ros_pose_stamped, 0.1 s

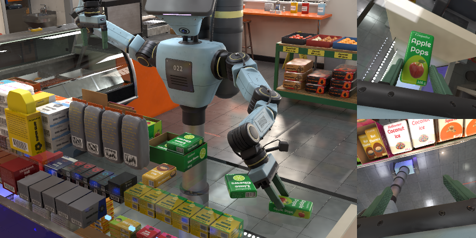R 288 -299 342, -1 0 -100, 0 -100 0, 110. L 504 667 34, -13 56 -82, 97 22 0, 56. Camera 1570 1126 702, -74 -57 -35, -61 80 -2
right_pose: {position: {x: 0.2884, y: -0.2993, z: 0.3417}, orientation: {x: -1.000, y: 0.000, z: 0.003, w: 0.001}}
right_gripper: {position: 0.1100}
left_pose: {position: {x: 0.5036, y: 0.6673, z: 0.0337}, orientation: {x: -0.594, y: -0.747, z: -0.187, w: 0.233}}
left_gripper: {position: 0.0562}

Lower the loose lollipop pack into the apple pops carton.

left_pose: {position: {x: 0.5029, y: 0.6662, z: 0.0378}, orientation: {x: -0.595, y: -0.748, z: -0.184, w: 0.230}}
left_gripper: {position: 0.0466}
